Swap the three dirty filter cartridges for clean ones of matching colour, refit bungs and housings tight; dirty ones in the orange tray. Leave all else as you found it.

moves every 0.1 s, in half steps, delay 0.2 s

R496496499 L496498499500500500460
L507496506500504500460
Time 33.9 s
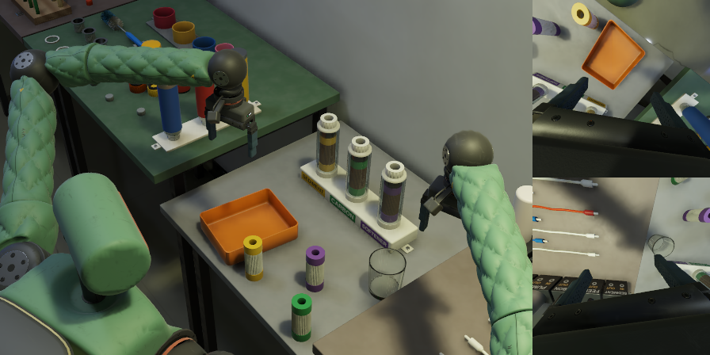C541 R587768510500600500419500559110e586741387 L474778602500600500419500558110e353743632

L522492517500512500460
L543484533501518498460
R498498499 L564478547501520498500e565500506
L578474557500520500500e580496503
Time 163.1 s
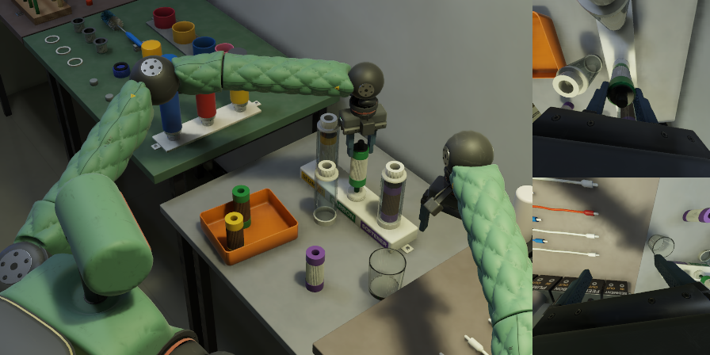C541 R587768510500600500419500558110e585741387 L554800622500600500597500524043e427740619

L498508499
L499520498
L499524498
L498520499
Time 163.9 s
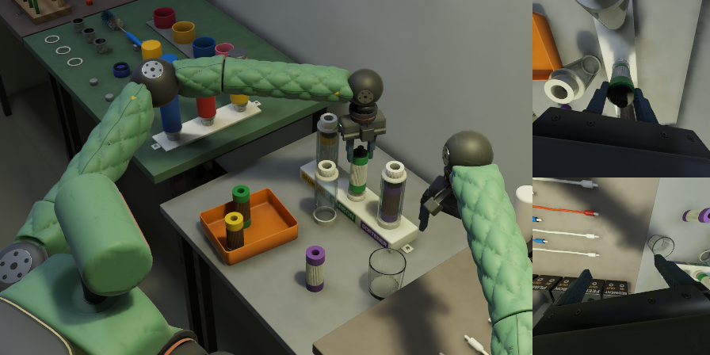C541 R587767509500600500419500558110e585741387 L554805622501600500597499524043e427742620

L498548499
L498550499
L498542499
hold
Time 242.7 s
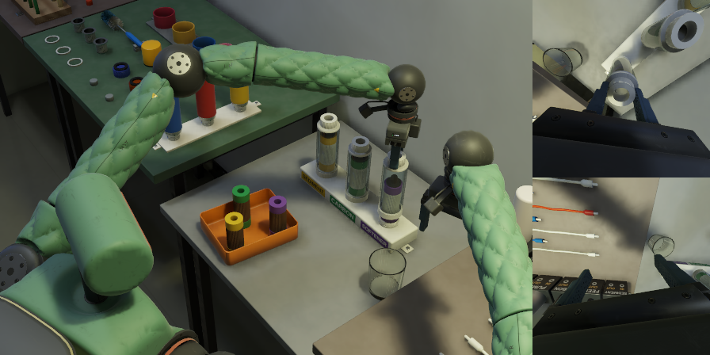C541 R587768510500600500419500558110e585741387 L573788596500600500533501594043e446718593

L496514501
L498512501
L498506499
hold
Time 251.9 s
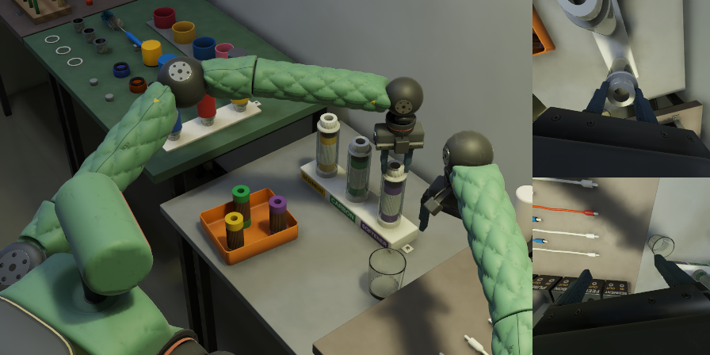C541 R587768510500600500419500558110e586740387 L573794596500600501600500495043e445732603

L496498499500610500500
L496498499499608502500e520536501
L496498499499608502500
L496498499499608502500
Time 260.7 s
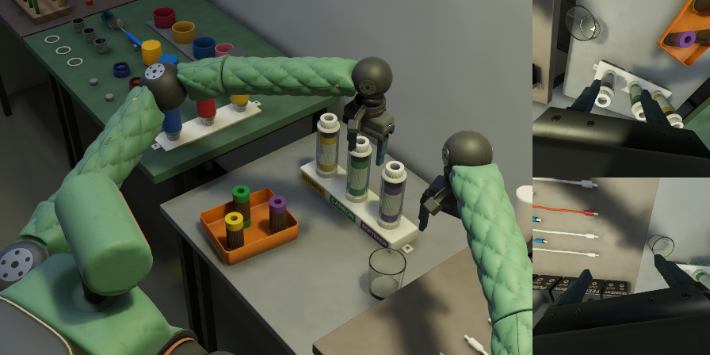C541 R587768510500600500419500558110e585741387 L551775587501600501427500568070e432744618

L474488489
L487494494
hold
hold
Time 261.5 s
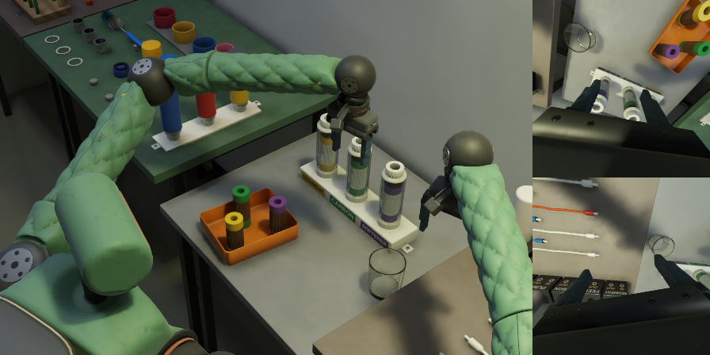C541 R587768510500600500419500558110e586741387 L543772583500600500427500568070e425742621

hold
L496496499
hold
hold
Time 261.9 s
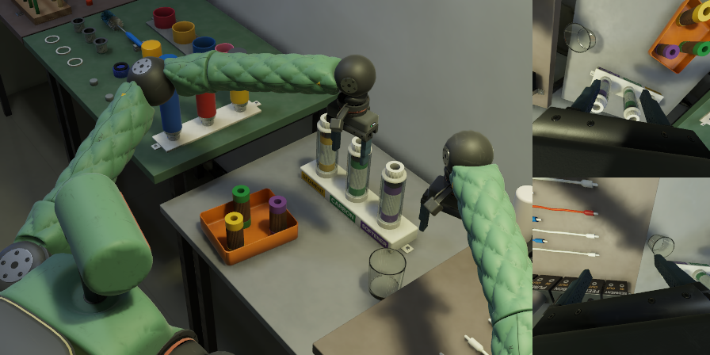C541 R587768510500600500419500558110e585741387 L543772583500600500427500568070e425742621

hold
hold
hold
hold
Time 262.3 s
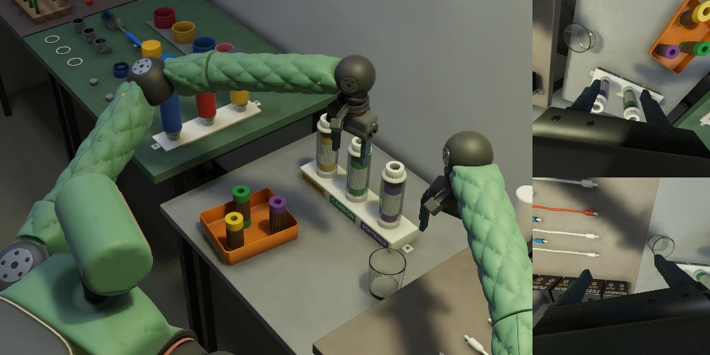C541 R587768510500600500419500558110e585741387 L543771583500600500427500568070e425742621

hold
hold
hold
hold
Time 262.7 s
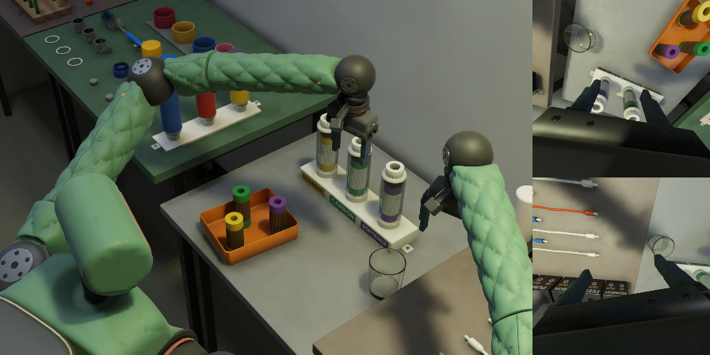C541 R587768510500600500419500558110e585741387 L543771583500600500427500568070e425742621

hold
hold
hold
hold
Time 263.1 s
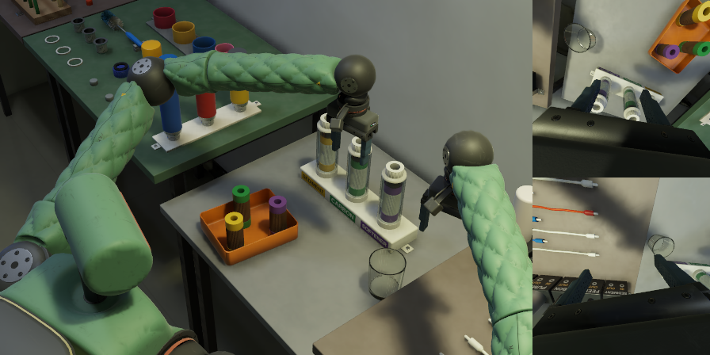C541 R587768510500600500419500558110e585741387 L543771583500600500427500568070e425742621

hold
hold
hold
hold
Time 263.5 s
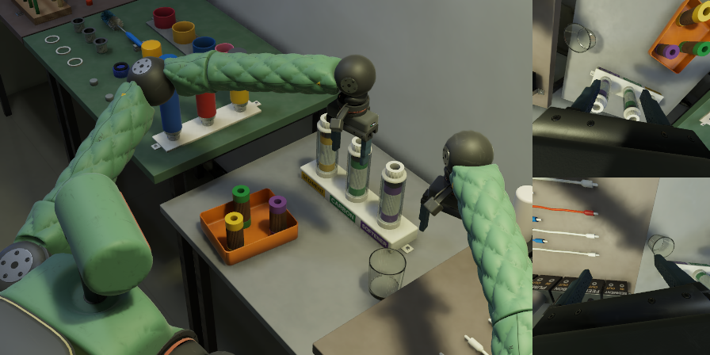C541 R587768510500600500419500558110e585741387 L543771583500600500427500568070e425742621

done
